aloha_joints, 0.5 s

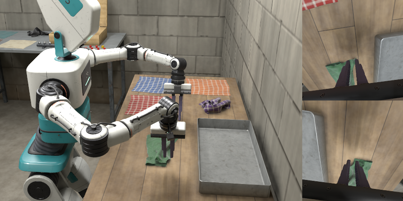R joints 81 53 -78 97 97 -81 -42, 491 -205 87, 3 31 -95, -100 9 -1, 16. L joints 89 33 -89 77 103 -78 -52, 542 115 87, -2 -31 -95, 100 -9 0, 16. Torso joints 332. Base. Camera 432 -1441 876, -1 91 -41, 100 1 0
[1.556, 0.570, -1.559, 1.353, 1.802, -1.370, -0.906, 0.13, 1.407, 0.918, -1.360, 1.691, 1.687, -1.420, -0.729, 0.13, 0.332, 0.000, 0.000, 0.000]

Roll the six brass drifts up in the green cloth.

[1.556, 0.569, -1.559, 1.352, 1.801, -1.371, -0.905, 0.13, 1.437, 0.782, -1.405, 1.666, 1.604, -1.472, -0.610, 0.00, 0.332, 0.000, 0.000, 0.000]
